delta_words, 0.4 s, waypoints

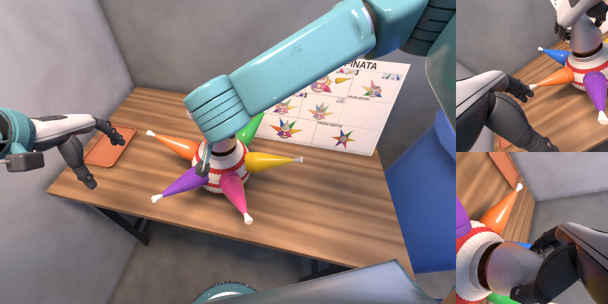R -21 341 342, 39 82 41, -73 1 68, 56, tips 15 9 124, 21 82 125, 4 77 125. L -244 321 230, 12 99 -2, -14 0 -99, 89, tips 15 5 125, 21 -98 126, 4 -99 126. Base. Camera 571, 0 79 61, 100 0 0

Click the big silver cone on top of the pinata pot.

R down 10 away 1 tipaway 0 close 16t502528496i500482498m501491498 L right 0 cw 1t500500500i500500500m500500500
